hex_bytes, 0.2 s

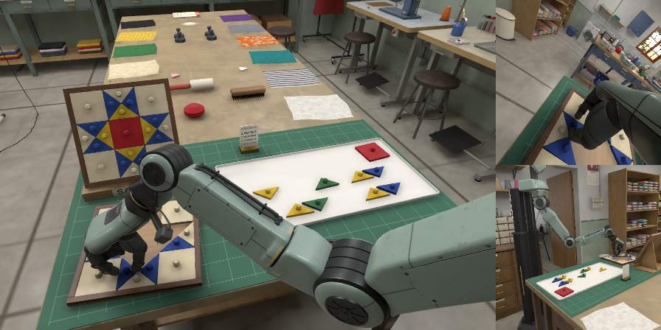R -253 550 350, 0 100 0, -98 0 -18, 12, tips 20 35 149, 21 77 150, 8 54 77, -14 50 71. Base. Camera 583, 0 63 78, 100 0 0

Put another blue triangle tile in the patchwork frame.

8018017E0800800800E188008008007F68127FF7FA7FA82D8017F382F800800800
